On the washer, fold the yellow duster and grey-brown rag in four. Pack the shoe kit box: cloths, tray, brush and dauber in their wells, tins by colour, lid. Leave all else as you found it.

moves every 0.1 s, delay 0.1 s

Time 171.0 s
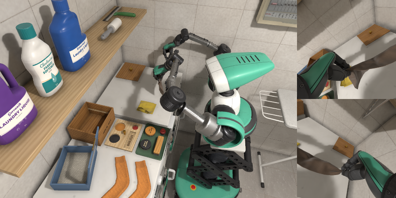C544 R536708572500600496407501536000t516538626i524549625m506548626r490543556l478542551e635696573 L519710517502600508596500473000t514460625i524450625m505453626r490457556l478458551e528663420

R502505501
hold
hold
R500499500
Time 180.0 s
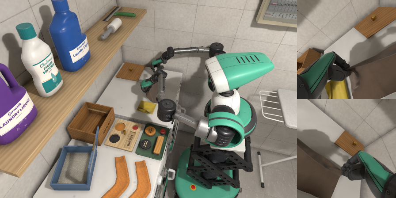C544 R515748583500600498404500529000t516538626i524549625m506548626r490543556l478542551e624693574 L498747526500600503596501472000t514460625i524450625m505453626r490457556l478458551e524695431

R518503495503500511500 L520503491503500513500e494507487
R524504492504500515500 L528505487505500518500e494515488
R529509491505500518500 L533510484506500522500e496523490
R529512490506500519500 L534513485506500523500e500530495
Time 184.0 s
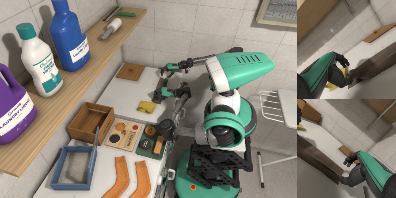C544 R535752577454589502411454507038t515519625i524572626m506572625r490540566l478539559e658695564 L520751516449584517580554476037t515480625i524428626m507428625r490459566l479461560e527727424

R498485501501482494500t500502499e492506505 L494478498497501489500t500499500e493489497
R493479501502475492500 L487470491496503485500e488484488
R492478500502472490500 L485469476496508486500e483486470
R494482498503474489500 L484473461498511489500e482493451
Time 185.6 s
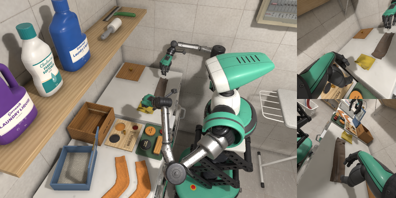C544 R535741572496600494448493415035t515522624i524572626m506572625r490540566l478539559e627698574 L503718460500597525568518429035t515479624i524428626m507428625r490459566l479461560e529717357

R497508501501482499500
R498507501501485499500
R498504500501490500500
hold
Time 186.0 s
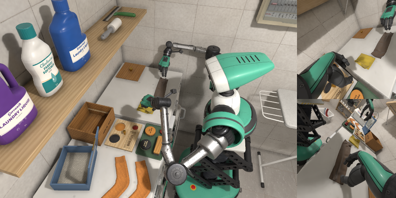C544 R534744573498600495469494405035t515522624i524572626m506572625r490540566l478539559e618699575 L503718459501597524568517429035t515479624i524428626m507428625r490459566l479461560e529717356

hold
hold
R500504501500499499500t500496500i500503499m500504500
R499509502
R497517503501498500500i500503500
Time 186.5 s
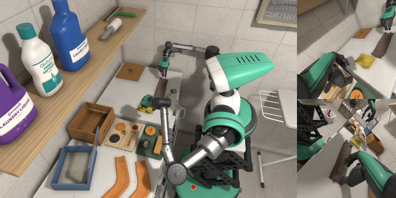C544 R534744573498600495471495404036t515521624i524573625m506572625r490540566l478539559e617699575 L503718459501597524568517429035t515479624i524428626m507428625r490459566l479461560e529717356

R496522504502497500500
R496524504501497500500
R496523503501497500500
R498519502
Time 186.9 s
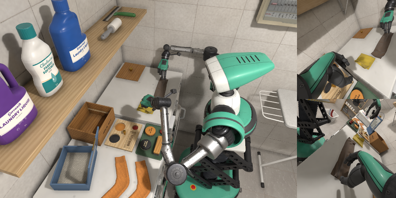C544 R532752574499600496475496403043t515518624i524576625m506576625r490540566l478539559e614701574 L503718459501597524568517429035t515479624i524428626m507428625r490459566l479461560e529717356

R499514500
R500508500
R500505500
hold
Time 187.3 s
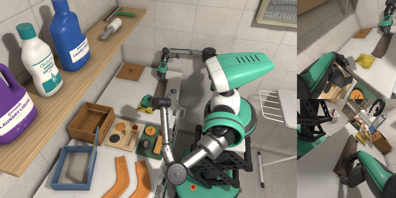C544 R532759575499600497476497403043t515518624i524576625m506576625r490540566l478539559e612702574 L503718459501597524568517429035t515479624i524428626m507428625r490459566l479461560e529717356

R501501500
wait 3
R500502500t501500501
R500504500
hold
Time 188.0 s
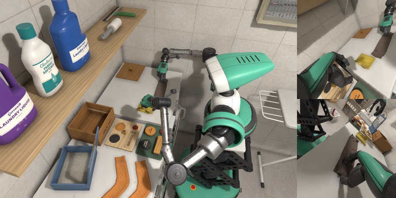C544 R532759575499600497476497403043t515518624i524576625m506576625r490540566l478539559e612702574 L503718459501597525568517429035t515479624i524428626m507428625r490459566l479461560e529717356

hold
hold
Rt501503500i500497500m500498500
R501503501t500505500i500495500m500495500
Ri500495500
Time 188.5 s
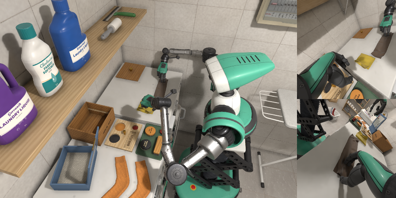C544 R532759575499600498476498403041t515518625i524574625m506575625r490540566l478539559e612702574 L503718459501597525568517429035t515479624i524428626m507428625r490459566l479461560e529717356

R500503500t500505500i500495500m500495500
Rt501506500i500495500m500495500
Ri500495500m500495500
Rt501507499i500495500m500495500
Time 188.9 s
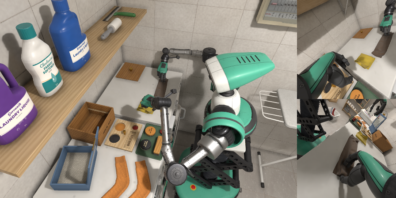C544 R532759575499600498476498403034t514520625i524568625m506568625r490540566l478539559e612702574 L503718459501597524568517429035t515479624i524428626m507428625r490459566l479461560e529717356

Rt500508499i500494500m500495500
Rt500508499i500494500m500495500
Ri500494500m500495500
Rt500505500i500494500m500495500
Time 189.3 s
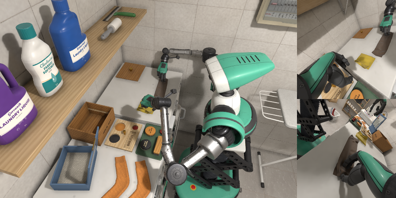C544 R532759575499600497476497403022t515525624i524562626m506562625r490540566l478539559e612702574 L503718459501597525568517429035t515479624i524428626m507428625r490459566l479461560e529717356

Rt500505500i500494500m500495500
Rt500505500i500494500m500495500
Rt500506500i499494500m500495500
Rt501507500i499493500m500495500
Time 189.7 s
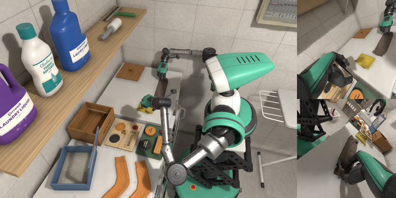C544 R532759575499600497476497403012t514529625i524555626m506556625r490540566l478539559e612702574 L503718459501597525568517429035t515479624i524428626m507428625r490459566l479461560e529717356

Rt501507500i500493499m500495500
Rt501508499i500494498m500495500
Rt500508499m500495500
Rt500509499m500496500
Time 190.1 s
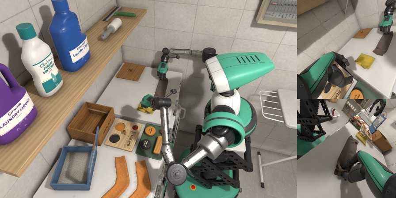C544 R532759575499600497476497403002t515533625i524548625m506550626r490540566l478539559e612702574 L503718459501597525568517429035t515479624i524428626m507428625r490459566l479461560e529717356

hold
Rt501509497m499497498
Rt501515495i498495498m499494497r500501498l501501498
R500502500t502519494i497493498m499492496r500500497
R500497498l501501497
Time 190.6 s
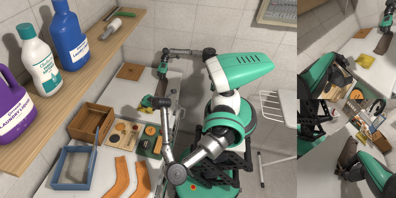C544 R532759575498600497476497403000t514534625i524549625m506549626r490541565l479539558e612702574 L503718459501597525568517429035t515479624i524428626m507428625r490459566l479461560e529717356

R500489497r500500497
R499480495i498493497r500500497l500500498
R498472491501500500500l500500498
R497469486502500499500r500500497l500500498e502489500
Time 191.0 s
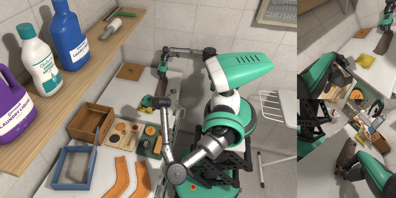C544 R531754573499600497476497403000t514535625i524548625m507549626r490540561l479540555e613702574 L503718459501597524568517429035t515479624i524428626m507428625r490459566l479461560e529717356

R495468479505500498500l500501498
R492469471509500498500r500501497l500501498
R491472462513500497500l500501498
R489473457515501496500r500501498l500501498
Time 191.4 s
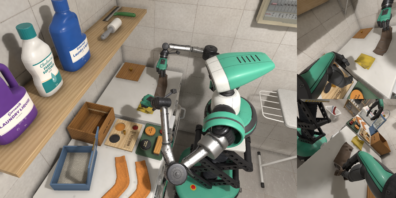C544 R529742564501600507476507403000t514535625i524548625m507549626r490541558l478541553e613698574 L503718459501597524568517429035t515479624i524428626m507428625r490459566l479461560e529716356

R489479454517501496500
R488490453518500496500r499501499
R488503453518500496500e469491493
R488515453518500495500r499501499
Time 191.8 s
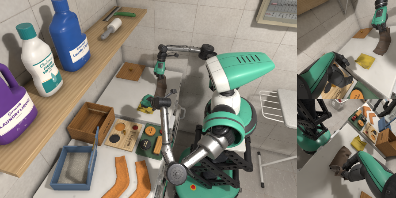C544 R525735547507595530477531408000t514535625i524548625m507549626r490542557l478542551e606695573 L503718459501597524568517429035t515479624i524428626m507428625r490459566l479461560e529716356

R489522455518500495500r500501499
R490526458517500496500
R492527465515500497500
R494527471512500498500
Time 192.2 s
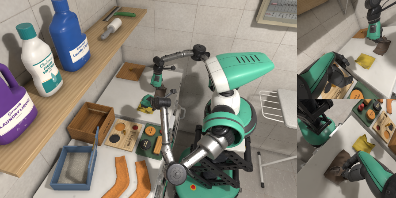C544 R521743531513584552479554418000t514535625i524548625m507549626r490543556l478542551e590693568 L503718459501597524568517429035t515479624i524428626m507428625r490459566l479461560e529717356

R495526477510500498500e474502485
R496524481508500498500e479502487
R497520486505500499500
R498515490503500500500
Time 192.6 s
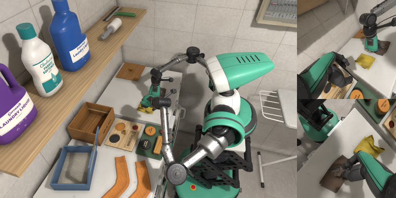C544 R519753522516576563481565427000t514535625i524548625m507549626r490543556l478542551e579694562 L503718459501597524568517429035t515479624i524428626m507428625r490459566l479461560e529716356

R499510494
R499505497501499500500
R500502499
R500500499500500500500
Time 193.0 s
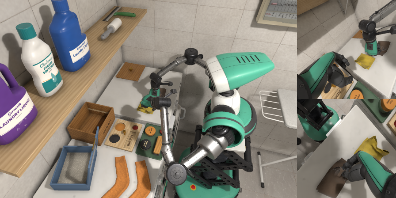C544 R518757520516574565482567428000t514535625i524548625m507549626r490543556l478542551e576695560 L503718459501597524568517429035t515479624i524428626m507428625r490459566l479461560e529717356

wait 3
Rt502515495i498496499m499495497r500500501
Rt501503498i500508501m500507499r500500503l501499503
Rt501490499i500520501m500519500r500498508l501497505
Rt500485499i500521501m500523500r500499506l500498504
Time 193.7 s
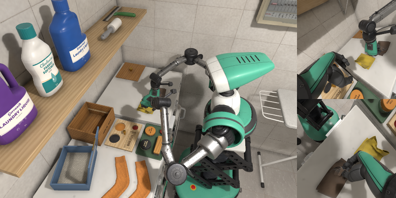C544 R518757520516574565482567428001t515536625i524552626m507552625r490542558l479541553e576696560 L503718459501597524568517429035t515479624i524428626m507428625r490459566l479461560e529717356

Rt500484500i500518500m499519500r500499503
Ri499512499m499516500r500500502l500500502
Rt500497500i500510499m499515501r500500502
Ri500509500m500515502
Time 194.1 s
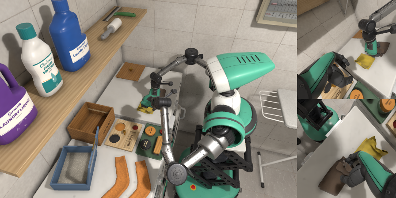C544 R518756520515575565481567428033t515520624i523569625m506567623r490541563l478539557e576695560 L503718459501597525568517429035t515479624i524428626m507428625r490459566l479461560e529716356

Ri500509500m500515502r500500502l501500502
Ri500508501
Ri501508501m501515503
R500504500r500499501l500500501
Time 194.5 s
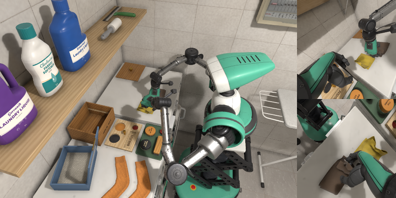C544 R518756520515575565481566428037t515520624i523573624m506571623r490541566l479539559e576695560 L503718459501597524568517429035t515479624i524428626m507428625r490459566l479461560e529717356

Rm501515503
Ri501507502m501514503
R500504499
R500502498m501514502
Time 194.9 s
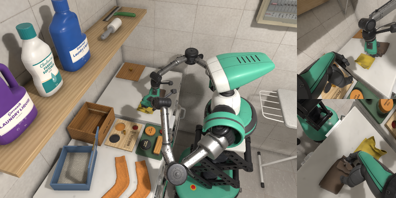C544 R518755520515575564481566428039t515520624i524574625m506573625r490540566l479539559e576695560 L503718459501597524568517429035t515479624i524428626m507428625r490459566l479461560e529717356

R500499495
R499496492
R498492490m500509502
R498488491499500500500i501500500m500505501
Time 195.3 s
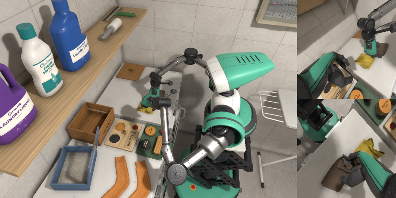C544 R518754518516575565481566428045t515520624i524579626m507581626r490540566l479539559e575695559 L503718459501597524568517429035t515479624i524428626m507428625r490459566l479461560e529717356

R500481496493500502500i500495499m500500501
R502474506484500504500i499494499m500491499
R503473511475500506500m499490498
R503480510470500507500m499492498e538506523
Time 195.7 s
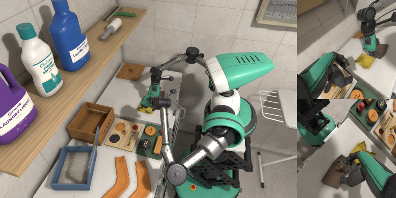C544 R517746517513584554479555419043t515520624i524575625m507580627r490540566l479539559e577693561 L503718459501597525568517429035t515479624i524428626m507428625r490459566l479461560e529717356

R502489506468500507500i500499500m500496499e538510520
R500494503467501508500
R499497501471501507500m500499500
R499498501477501506500
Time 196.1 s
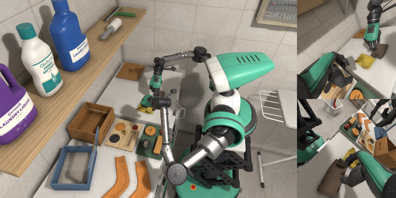C544 R518742517503599513475513404039t515520624i524574625m507574625r490540566l479539560e593697570 L503718459501597525568517429035t515479624i524428626m507428625r490459566l479461560e529716356

R500499500486500504500
R500500500493500502500
R500501500498500500500
hold
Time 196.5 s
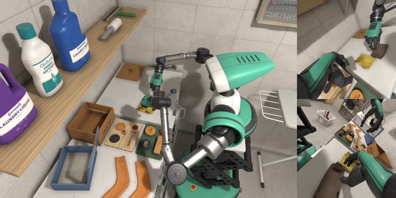C544 R517741517498600495474495403039t515520624i524574625m506574625r490540566l479539560e599701572 L503718459501597524568517429035t515479624i524428626m507428625r490459566l479461560e529716356

R500500500
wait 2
R502504503t500502500i500499500m500499500
R503509507t500507499i500497499m500497499r500500498l500500499
R506518514500501500500t500502500i500499500m500499500r500500499l501500500
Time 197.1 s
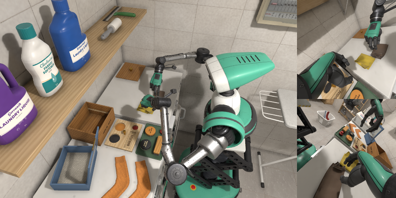C544 R517742517498600495474495403038t515520624i524573625m506573625r490540566l479539560e599701572 L503718459501597524568517429035t515479624i524428626m507428625r490459566l479461560e529716356

R507523518t500499500
R508527518r500500501l500500501
R506526514499501500500
R504522508
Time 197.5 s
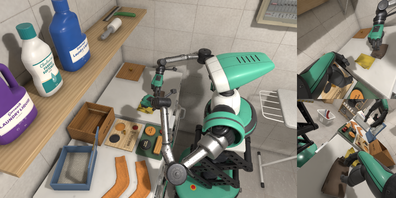C544 R520750523498600495473495404035t515522624i524572625m506572625r490540566l479539559e604703573 L503718459501597524568517429035t515479624i524428626m507428625r490459566l479461560e529716356

R502518503
R500512500
R499507499
R500503499
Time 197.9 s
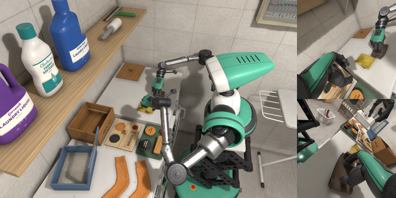C544 R521758525498600494473494404036t515521624i524572625m506572625r490540566l478539560e605705573 L503718459501597524568517429035t515479624i524428626m507428625r490459566l479461560e529716356

hold
R500502500
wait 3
R500502499500500500500t500494501i500506500m500506500
R500502497t500487500i500512500m500512500
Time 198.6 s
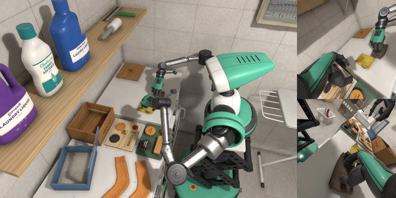C544 R521758525498600495472494404037t515521624i524572625m506572625r490540566l478539560e605706573 L503718459501597524568517429035t515479624i524428626m507428625r490459566l479461560e529716356

R499502496t500478500i500516500m500516500
R499502497501500500500t500473499i500516500m500516500e497497500
R499502498t500476498i500510500
R499502497t500483497m500505500
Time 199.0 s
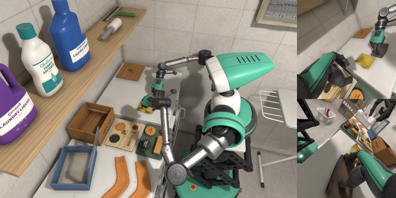C544 R520758524498600496472495404070t515504625i524588626m506588625r490540566l478539560e604705573 L503718459501597525568517429035t515479624i524428626m507428625r490459566l479461560e529716356

R500501497t500492498
R500500496t500506501i500498500m500497500l500500499
R500500497500500499500t500516503i500496500m500495500r500501498l501500498
R499500496t501521503i500494500m500493499r500500497l501500497
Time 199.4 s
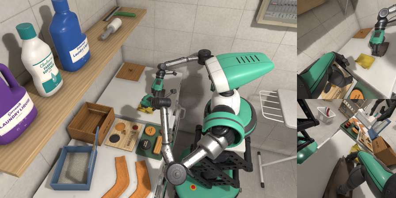C544 R520759523498600496472496404088t514490622i524593626m506593625r490540566l478539560e604705573 L503718459501597524568517429035t515479624i524428626m507428625r490459566l479461560e529717356

R499501497t501517502i500494500m500494499
R499501496500500500500t501510501m500496500r500500497l501500497
R499502496t500505500r500500497
R499502496t500502500l500500498
